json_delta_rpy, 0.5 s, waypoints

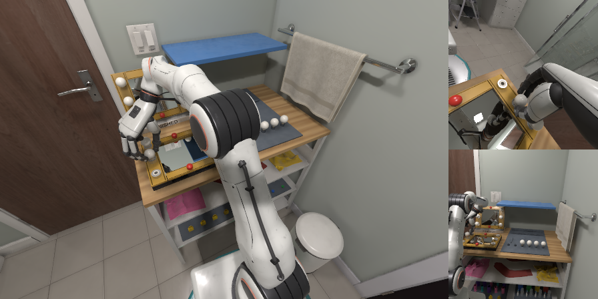R 571 236 87, 0 0 -100, -52 86 0, 34, tips 21 39 177, 34 93 178, 9 94 178, -14 57 94, -30 55 84. Base. Head -20 45. Camera 19 130 584, 67 -24 -71, -34 -94 0

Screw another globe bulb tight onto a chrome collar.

{"arm": {"position": {"x": -1.5, "y": 0.0, "z": -0.6}, "rotation": {"roll": -0.3, "pitch": 0.4, "yaw": -42.7}, "grip": 0.11, "thumb": {"thumb_x": 2.0, "thumb_y": 21.0, "thumb_z": -6.0}, "index": {"index_x": -1.2, "index_y": -9.9, "index_z": -2.8}, "middle": {"middle_x": -0.2, "middle_y": -9.8, "middle_z": -3.9}, "ring": {"ring_x": 0.1, "ring_y": 1.0, "ring_z": -8.2}, "little": {"little_x": 1.3, "little_y": 1.9, "little_z": -7.1}}, "base": {"forward": 0.5, "left": 0.1, "turn_left": 0.0}, "head": {"pan": 0.1, "tilt": 0.0}}
